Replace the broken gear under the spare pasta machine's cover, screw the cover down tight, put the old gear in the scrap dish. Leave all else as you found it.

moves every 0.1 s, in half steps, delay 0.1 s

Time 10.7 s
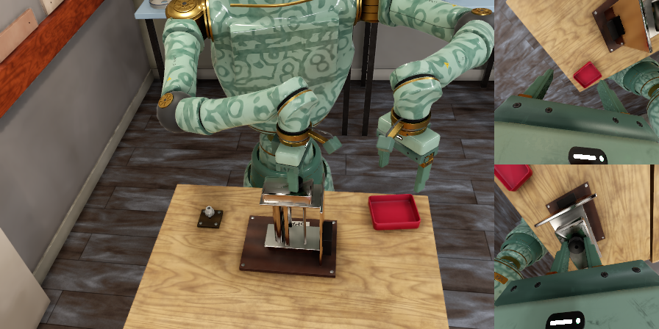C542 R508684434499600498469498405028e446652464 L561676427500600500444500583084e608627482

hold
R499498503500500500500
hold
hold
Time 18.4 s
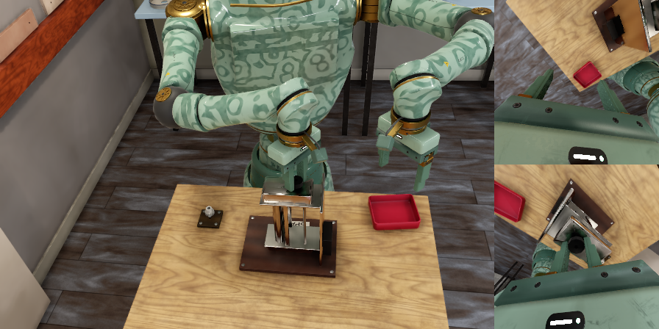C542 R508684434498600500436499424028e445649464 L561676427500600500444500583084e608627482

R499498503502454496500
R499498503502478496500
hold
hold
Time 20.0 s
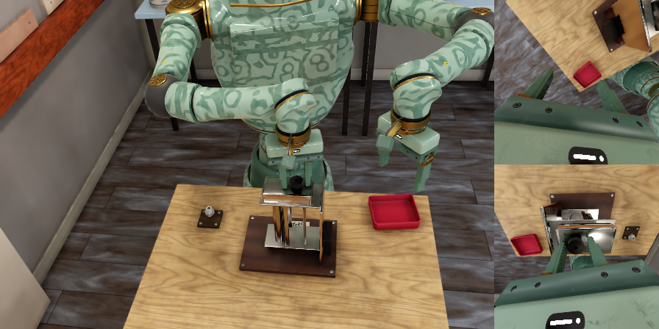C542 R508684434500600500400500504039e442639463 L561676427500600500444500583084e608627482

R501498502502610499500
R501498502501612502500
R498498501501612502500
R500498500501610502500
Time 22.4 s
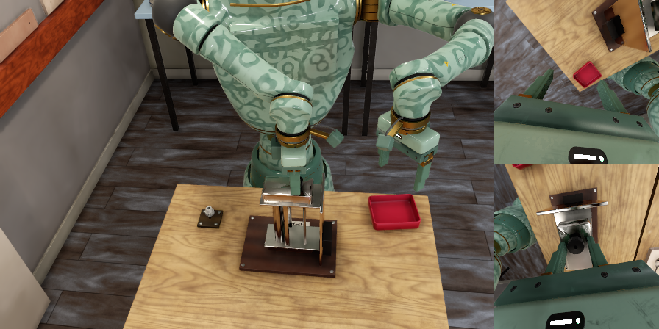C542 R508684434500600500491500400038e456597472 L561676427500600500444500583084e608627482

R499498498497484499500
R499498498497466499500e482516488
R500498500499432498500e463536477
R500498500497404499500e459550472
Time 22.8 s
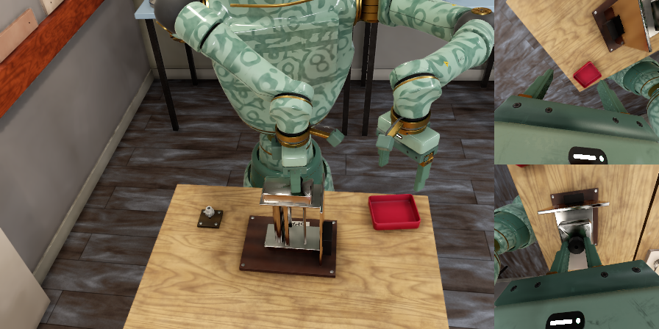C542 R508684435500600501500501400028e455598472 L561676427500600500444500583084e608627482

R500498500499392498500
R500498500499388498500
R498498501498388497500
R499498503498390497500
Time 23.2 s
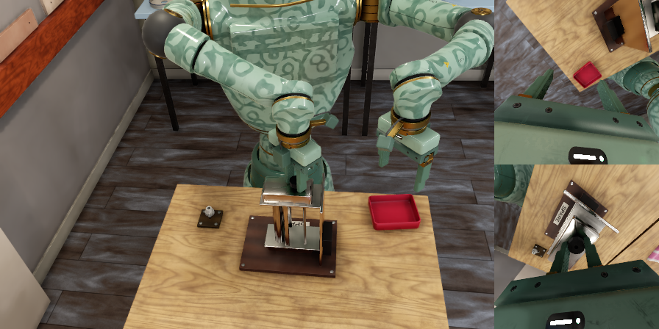C542 R508684434499600501570501429028e448608467 L561676427500600500444500583084e608627482

R499498503498390497500
R498498504498390497500
R498498504499390496500
R498498504499390496500
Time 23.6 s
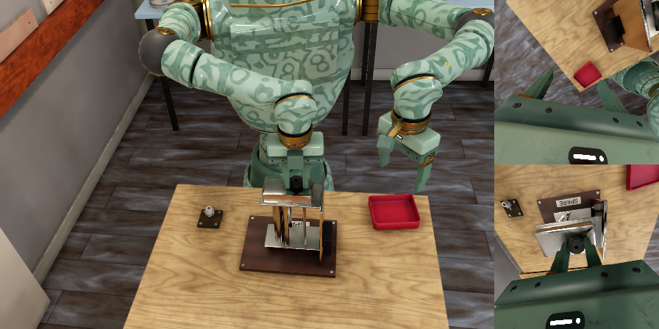C542 R508684434498600500600502504028e445616464 L562676427500600500444500583084e608627482

R496498505499388496500
R496498505499388496500
R495498503501390497500
R495498503501388497500
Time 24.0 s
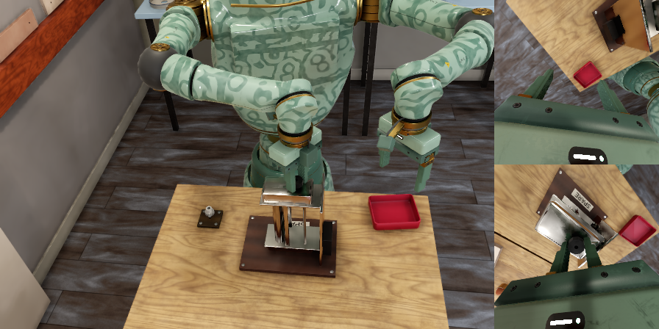C542 R508684434499600499564501576028e443623463 L562676427500600500444500583084e608627482

R495498503501388497500
R492498503501390497500
R492498503502388499500
R494498502502388499500
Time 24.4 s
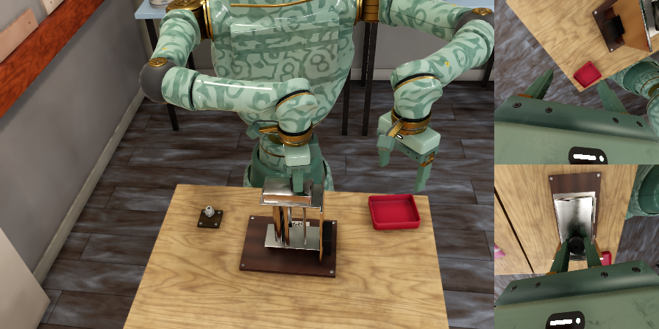C542 R509684434499600499487501599028e442631462 L562676427500600500444500583084e608627482

R494498502502388499500
R494498502502390499500
R493498500500390500500
R493498500500388500500
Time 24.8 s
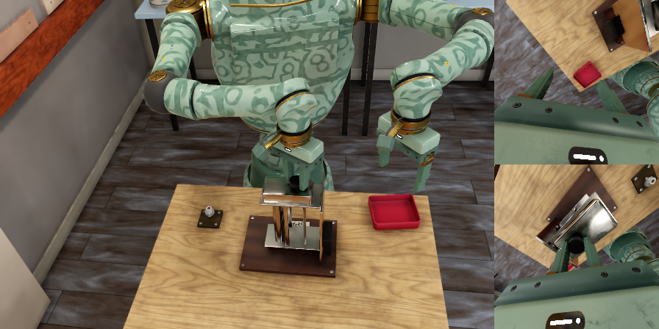C542 R508684434500600500418500557028e442638462 L562676427500600500444500583084e608627482

R496498501500390500500
R496498501500388500500
R496498501499388498500
R496498501499388498500
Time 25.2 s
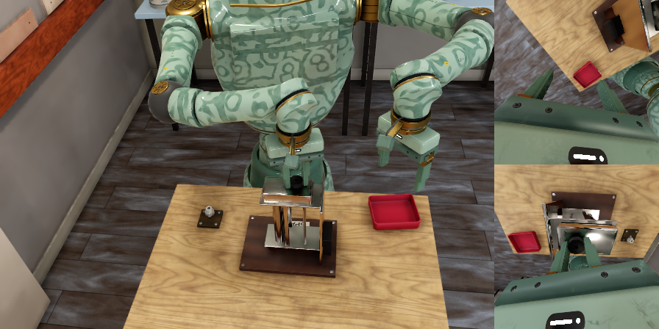C542 R508684434500600500403500477028e443645463 L561676427500600500444500583084e608627482

R498496501499390498500
R498496501499396498500
R498494501501420497500
R499494503501452497500e497498499
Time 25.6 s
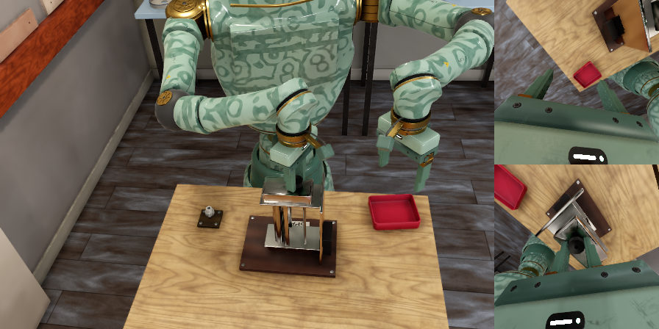C542 R508684434499600500450499413028e446651464 L561676427500600500444500583084e608627482

R499494503501478497500
hold
hold
R499490503501500497500
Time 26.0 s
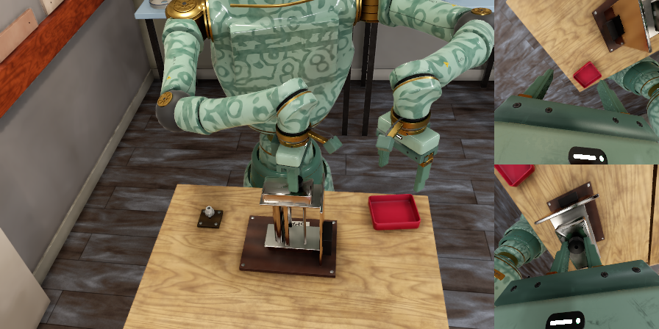C542 R508684434499600500471499404028e446651464 L561676427500600500444500583084e608627482

R499488503
hold
hold
R499498503500500500500
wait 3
R499492503500502500511
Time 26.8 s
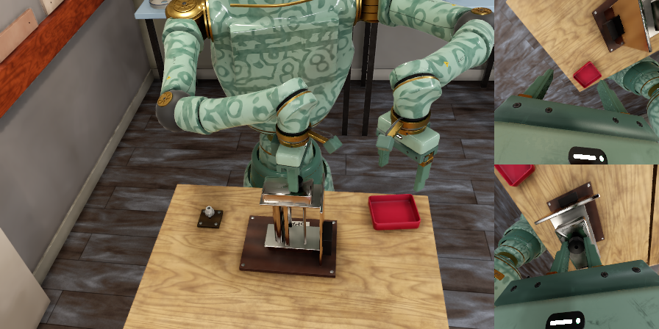C542 R508684434499600500471499404028e446651464 L561676427500600500444500583084e608627482

R499488503502506499500
R498490504502518499500
R498498501500534500500
R500500500500564500500
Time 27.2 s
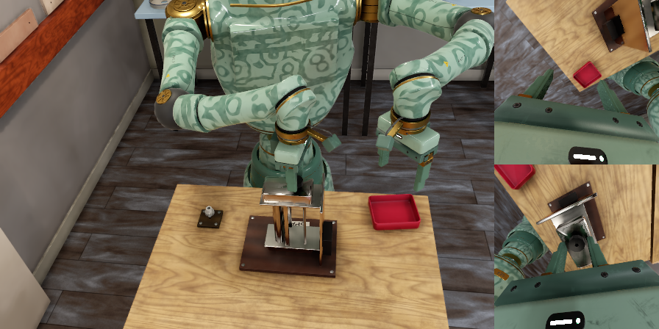C542 R508682434500600500465500406039e445649464 L561676427500600500444500583084e608627482

R501500502500594500500
R501500502500608500500
R500500500501610502500
R500500500501610502500
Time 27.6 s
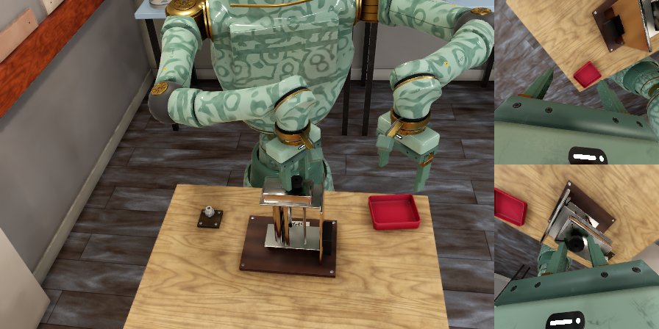C542 R508683434500600500417500445039e443644463 L561676427500600500444500583084e608627482

R500500500500610500500
R498498501500612500500
R498498501502610499500
R500498500503610501500
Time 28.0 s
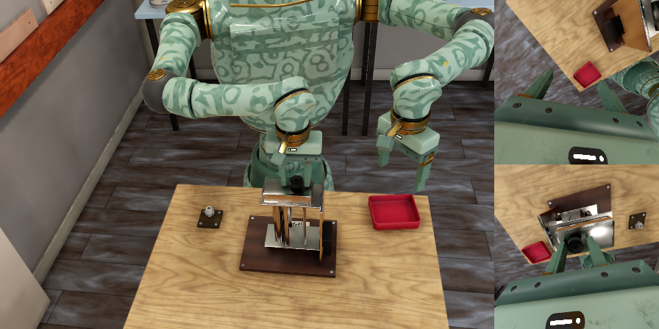C542 R508683434500600500403500525039e441636462 L561676427500600500444500583084e608627482

R501500502501612502500
R501500502501610502500
R498498501500610500500
R498498501500610500500
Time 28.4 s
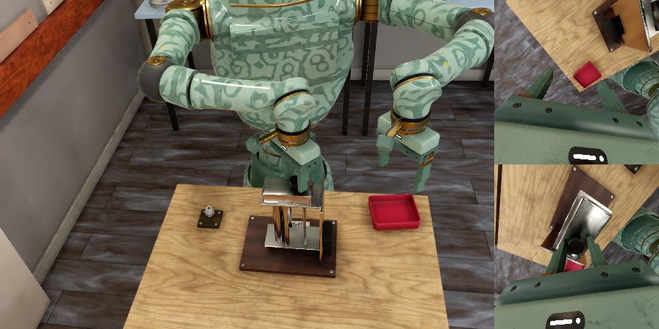C542 R508683434500600500453500588039e441628463 L561676427500600500444500583084e608627482

R498500501502612499500
R501500502502610499500
R500498500501610502500
R500498500501610502500
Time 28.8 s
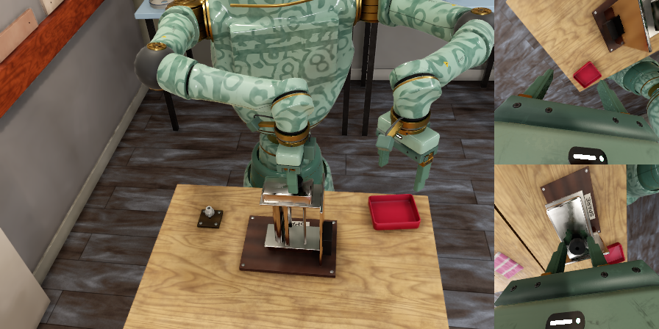C542 R508683434500600500534500594039e442621463 L561676427500600500444500583084e608627482

R501500502502610499500
R498500501502610499500
R498498501500610500500
R500498500501612502500
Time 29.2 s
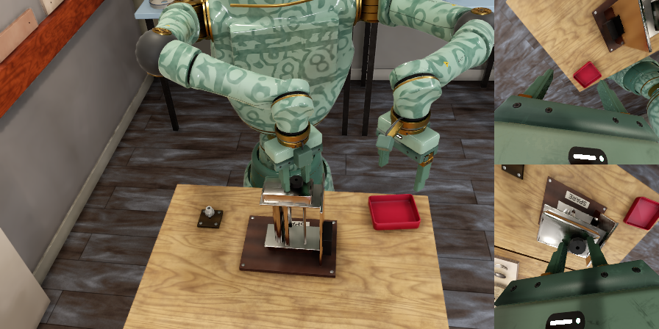C542 R508683434500600500592500538039e444614465 L561676427500600500444500583084e608627482

R501500502502612499500
R500500500502612499500e510478508
R498498501500610500500e506494501
R499500503501612502500
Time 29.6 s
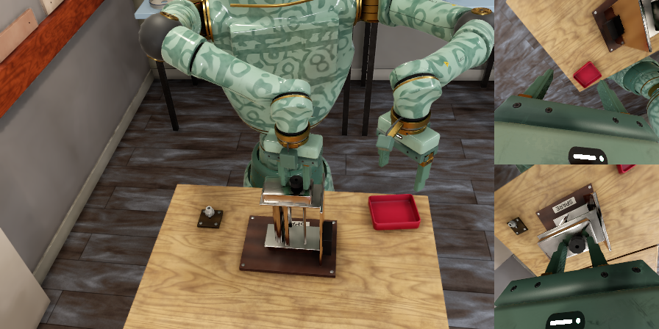C542 R508684434500600500590500457039e447608467 L561676427500600500444500583084e608627482

R499500503502612499500
R500498500500610500500
R500498500500604500500
R500500500500578500500e538462520
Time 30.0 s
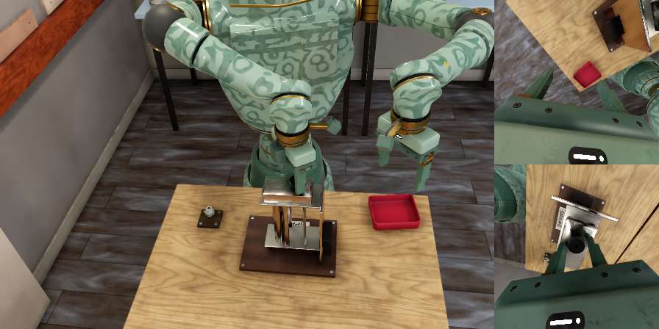C542 R508684434500600500529500404039e450603469 L561676427500600500444500583084e608627482

R498500501500548500480e541458525
hold
R499498498500500500500
R499498498500484500500
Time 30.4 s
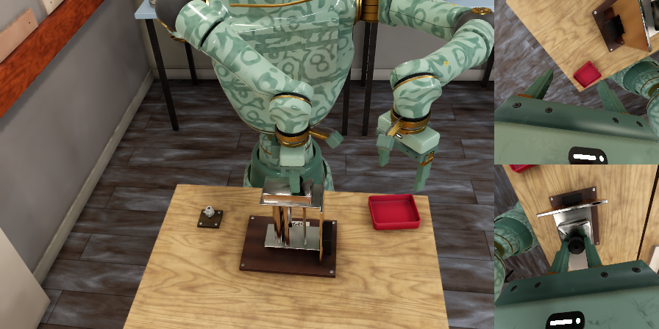C542 R508684435500600501489500401028e456596473 L562676427500600500444500583084e608627482

R499498498498466501500e479516490
R500498500497434499500
R500498500499404498500e459546475
R500498500497390499500
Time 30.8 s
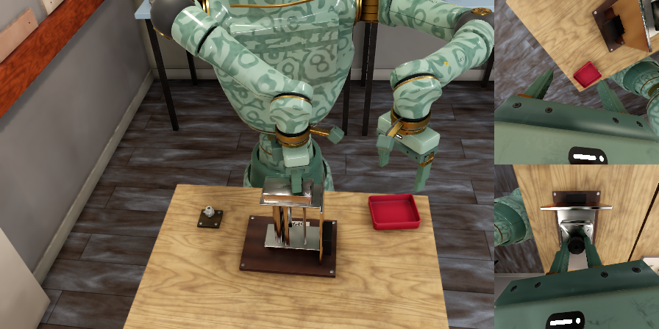C542 R508684435500600500515500401028e453600471 L561676427500600500444500583084e608627482

R500498500497388499500
R499498503499388498500
R499498503499388498500
R498498504499390498500
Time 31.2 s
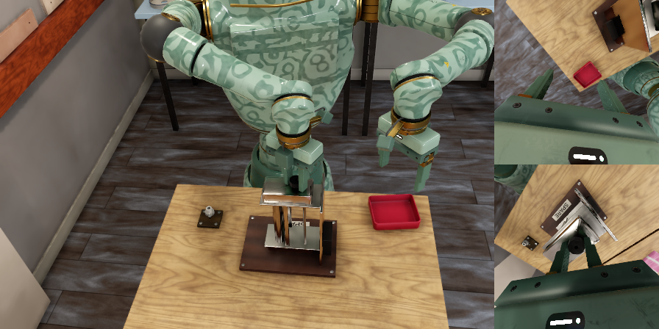C542 R508684434499600501584501445028e447609466 L562676427500600500444500583084e608627482

R498498504498390497500
R498498504498388497500
R496498505499388498500
R496498505501388497500
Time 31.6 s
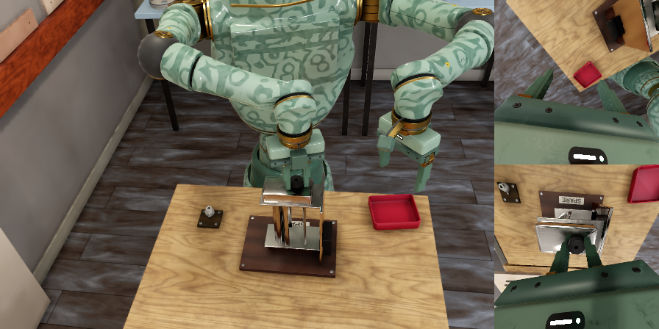C542 R508684434499600500597501524028e444617464 L562676427500600500444500583084e608627482

R496498505501390497500
R493498504501390497500
R493498504501390497500
R493498504501390497500
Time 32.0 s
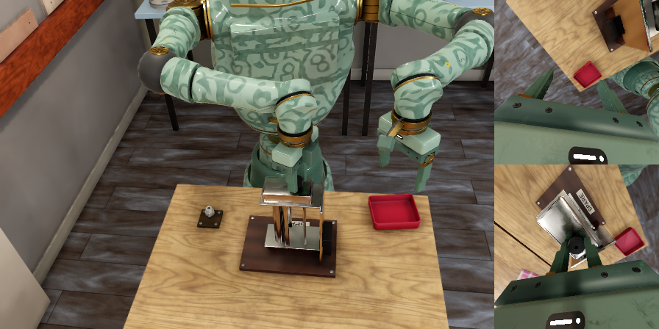C542 R509684434499600500546501589028e442625463 L562676427500600500444500583084e608627482

R492498503501390497500
R492498503501388497500
R492498503500390500500
R494498502500390500500
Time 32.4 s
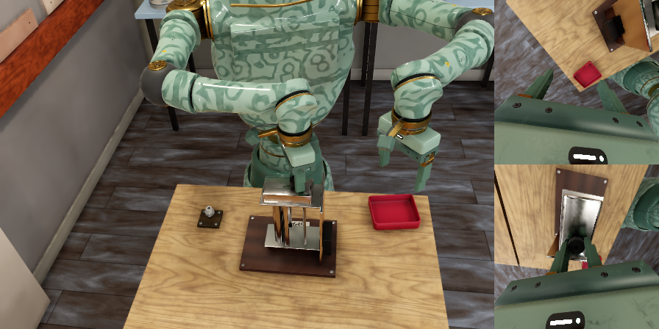C542 R509684434500600500466500594028e442633462 L562676427500600500444500583084e608627482

R493498500499390498500
R493498500499388498500
R493498500499390498500
R494498499499388498500
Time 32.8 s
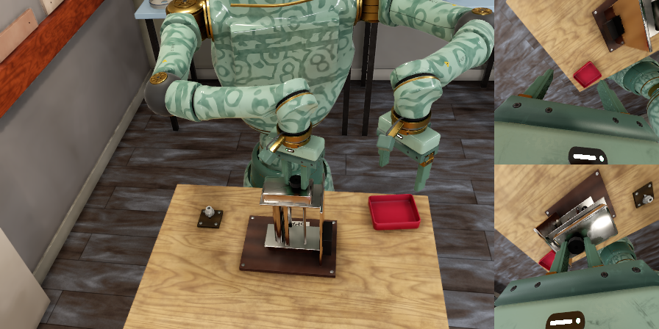C542 R508684435500600500408499538028e442640463 L562676427500600500444500583084e608627482

R496498501499388498500
R496498501498390497500
R496496501499390496500
R498496501499388496500
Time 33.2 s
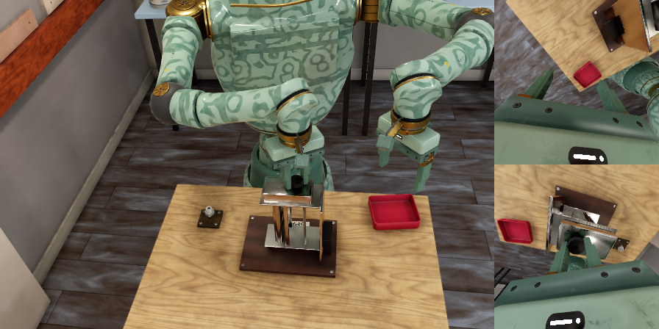C542 R508684434499600500409499458028e444646463 L561676427500600500444500583084e608627482

R498494501499394496500
R498494501501422497500e501510502
R499494503501452497500
R499492503501478497500
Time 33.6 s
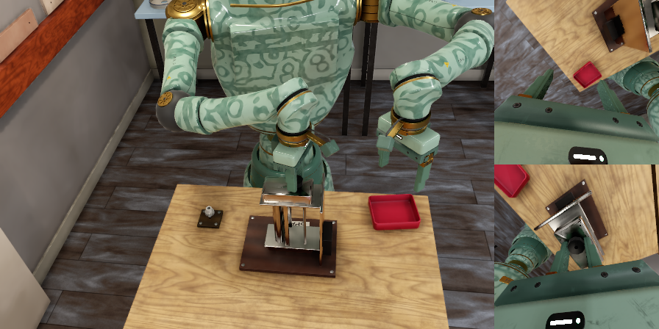C542 R508684434499600499461499408028e446651464 L561676427500600500444500583084e608627482

hold
hold
R499498503500500500500
hold
hold
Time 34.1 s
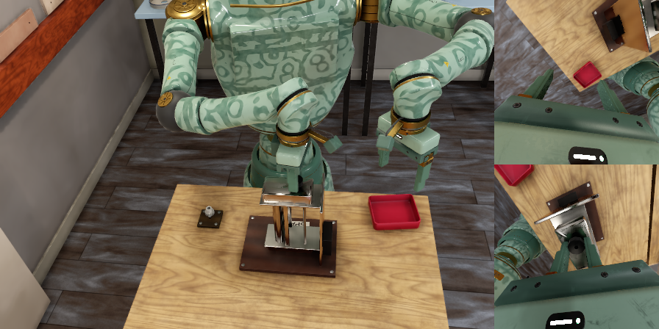C542 R508684434499600499471499404028e446651464 L561676427500600500444500583084e608627482

hold
R499496503502502499511
R499494503501506497500
R499494503501518497500
R499498503502534499500
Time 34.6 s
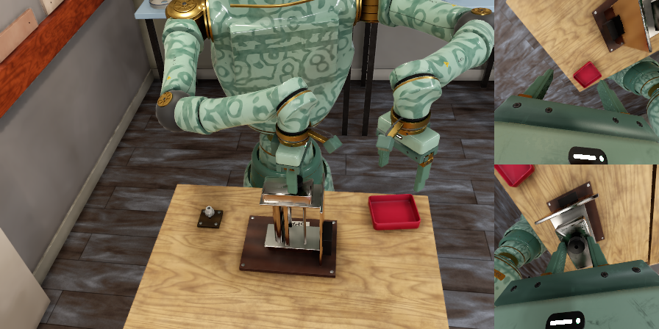C542 R508683434499600499469499405039e446651464 L561676427500600500444500583084e608627482

R501500502503564501500
R501498502501594502500
R500498500500608500500
R500498500500610500500
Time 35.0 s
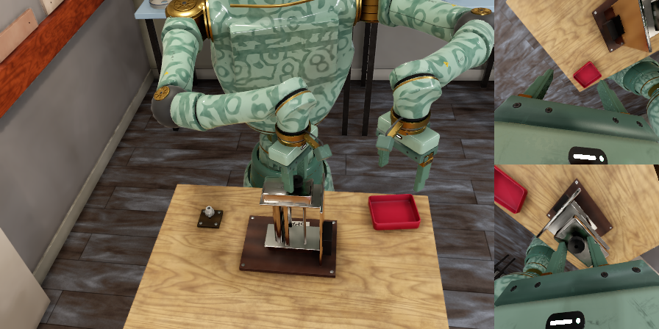C542 R508683434500600500430500428039e444646463 L561676427500600500444500583084e608627482

R500498500500610500500
R500498500501610502500
R498500501503610501500
R498498501500610500500
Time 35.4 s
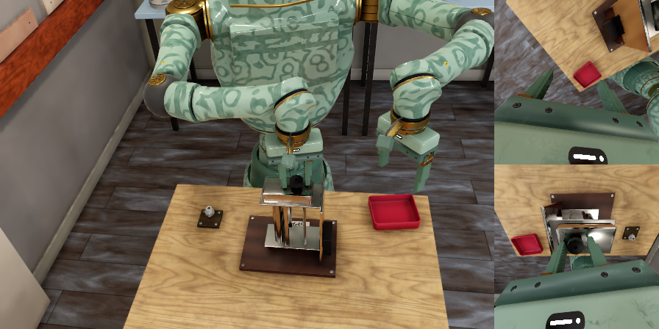C542 R508683434500600500400500504039e442638462 L561676427500600500444500583084e608627482

R498498501500610500500
R501498502502610499500
R501500502503612501500
R500500500501612502500
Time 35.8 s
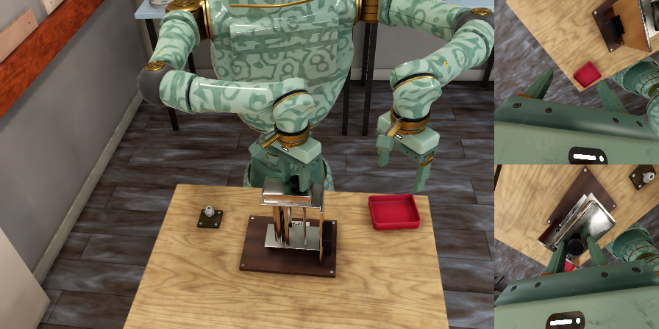C542 R508683434500600500435500576039e441631462 L561676427500600500444500583084e608627482

R500498500501612502500
R499498503500610500500
R498498501500612500500
R500498500502610499500
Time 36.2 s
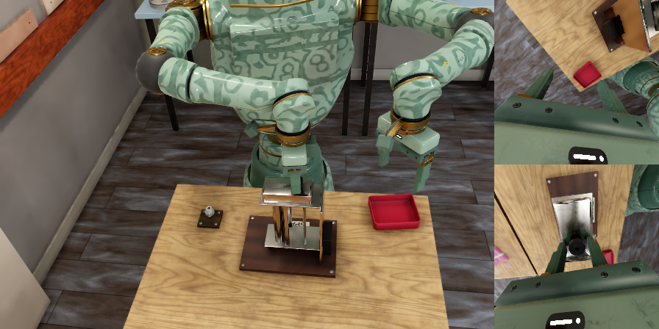C542 R508683434500600500514500599039e442624463 L561676427500600500444500583084e608627482

R501498502502610499500
R501500502503612501500
R501500502503610501500
R500498500500610500500
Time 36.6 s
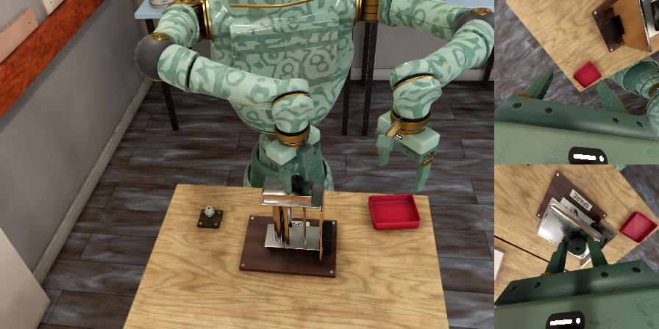C542 R508684434500600500582500557039e443616464 L561676427500600500444500583084e608627482

R497498499500610500500
R498498501500610500500
R500498500500612500500
R501498502502610499500e507490503
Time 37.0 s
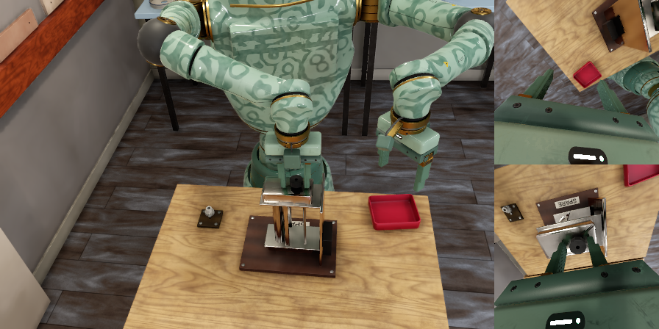C542 R508684434500600500597500477039e446609466 L561676427500600500444500583084e608627482

R499500503502612499500e501496502
R498500501502612499500
R500498500501610502500
R501498502501604502500e530462519
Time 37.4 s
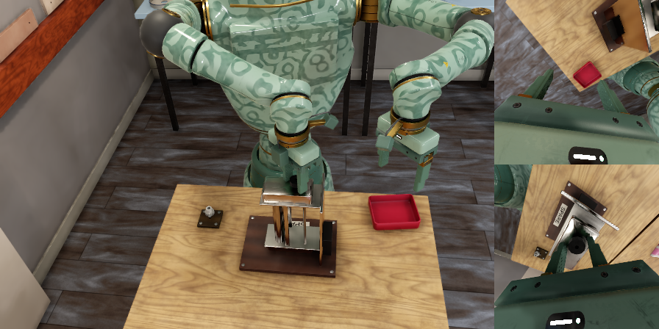C542 R508684434500600500548500412039e448606468 L561676427500600500444500583084e608627482

R501500502500576500500e536456524
R498498501500546500480e541458525
R497498499500520500500
R499498498500500500500
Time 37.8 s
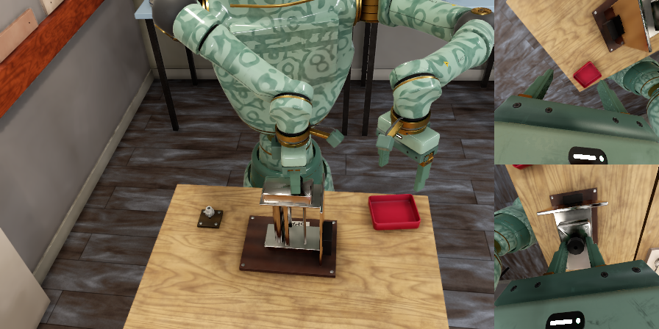C542 R508684435500600501491501400028e456597472 L561676427500600500444500583084e608627482

R499498498500484500500
R499498498497466499500e479518487
R499498498497432499500
R500498500499402498500e456548474
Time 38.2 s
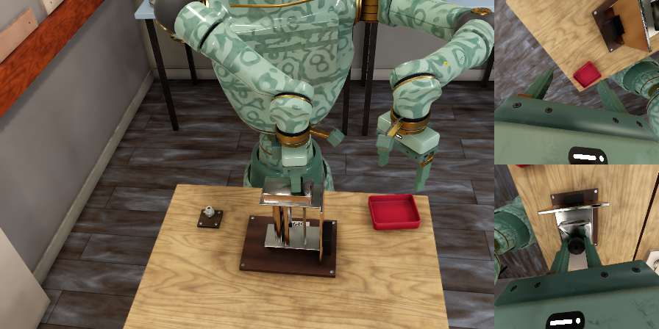C542 R508684435500600500500500400028e455598472 L561676427500600500444500583084e608627482

R498498501497390499500
R498498501497390499500
R498498501499388498500
R498498501498388497500
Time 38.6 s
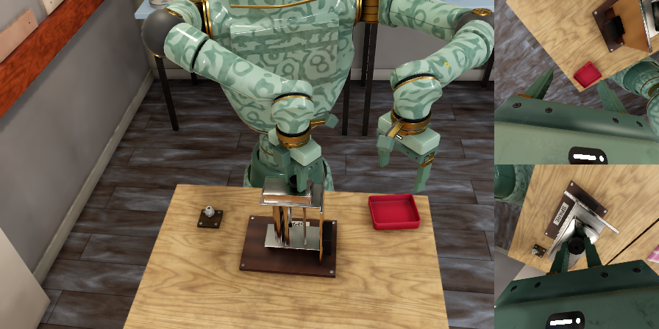C542 R508684434499600501570501429028e448607467 L562676427500600500444500583084e608627482

R499498503498388497500
R499500503499390498500
R498500504498390501500
R498500504498388501500
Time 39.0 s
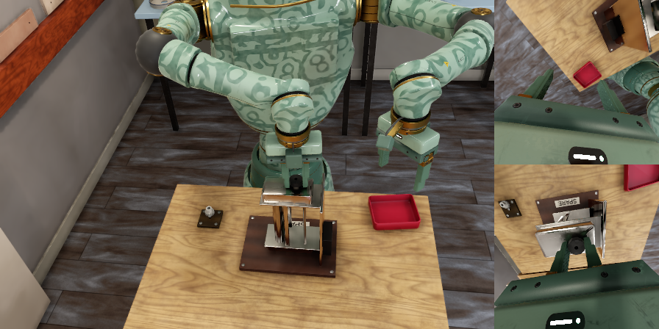C542 R508683434501600500600499504028e443616465 L561676427500600500444500583084e608627482

R497500502498388501500
R495500503498388501500
R495500503498390501500
R495500503499390503500
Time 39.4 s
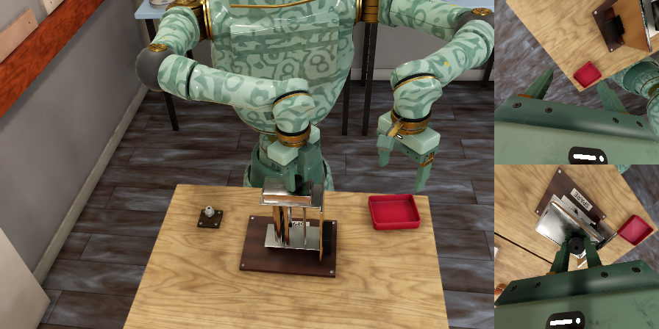C542 R508683434501600499564500577028e441624463 L562676427500600500444500583084e608627482

R495500503499390503500
R495500503498390501500
R495500503500388500500
R494500502498390501500
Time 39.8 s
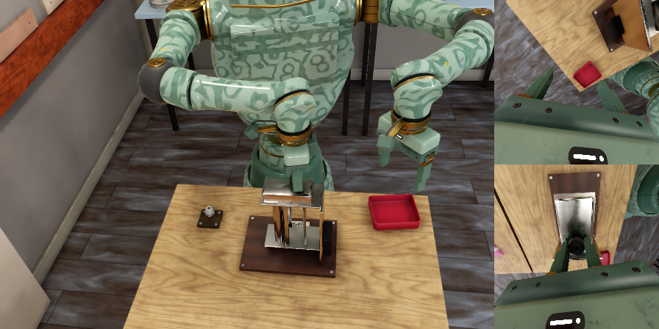C542 R508683434501600500486500599028e441631462 L562676427500600500444500583084e608627482

R494500502498390501500
R494500502498390501500
R497502502498388501500
R496502501498388501500
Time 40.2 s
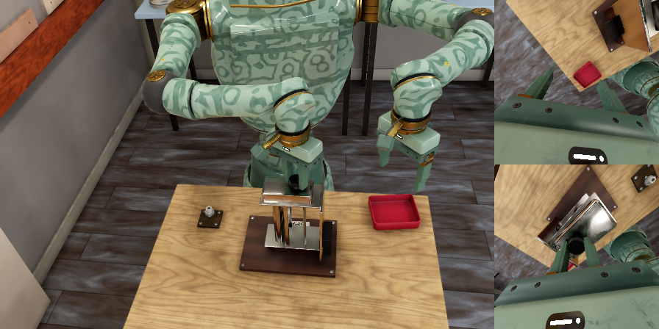C542 R508683434501600500418501557028e441638462 L562676427500600500444500583084e608627482

R496500501498388501500
R496498501498388501500
R497500502497388499500
R497500502497388499500
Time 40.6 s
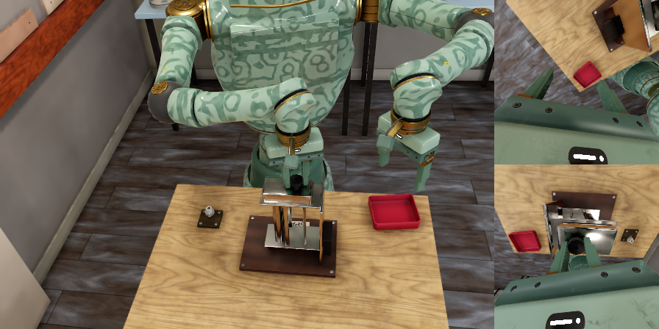C542 R508683434500600500403500477028e443645463 L561676427500600500444500583084e608627482

R497498502500390500500
R497498502500394500500
R499496503500420500500e508506502
R499496503500454500500
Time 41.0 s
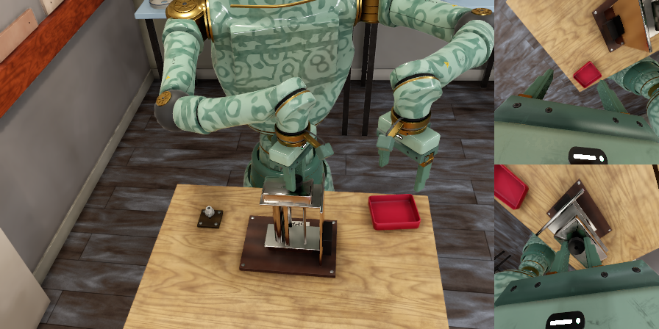C542 R508683434500600500451500413028e445651464 L561676427500600500444500583084e608627482

R499496503500478500500
hold
hold
R499496503500500500500
